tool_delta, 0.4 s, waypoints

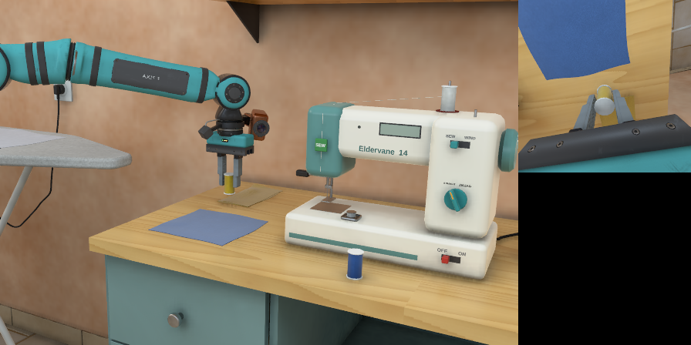R -68 346 1426, 0 100 0, -88 0 47, 30. Camera 420, 0 22 98, 100 -2 0

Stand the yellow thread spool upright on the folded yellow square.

R392514504500499500470
